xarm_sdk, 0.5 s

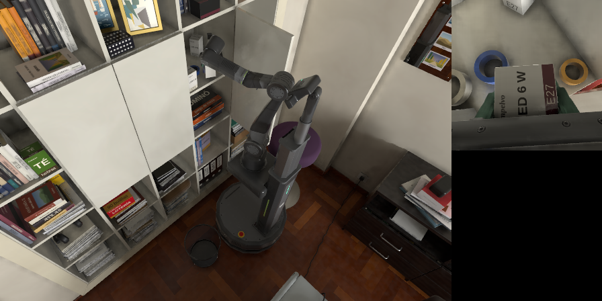R 475 -15 1329, 53 -25 -81, -42 -91 1, 59. Camera -512 827 2237, 43 -43 -79, -69 -72 2
arm.set_servo_cartesian([474.8, -14.9, 1329.5, 179.4, -35.9, -24.3])
arm.set_gripper_position(454)

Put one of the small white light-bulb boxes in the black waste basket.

arm.set_servo_cartesian([474.8, -14.6, 1354.1, 179.5, -35.9, -24.3])
arm.set_gripper_position(421)
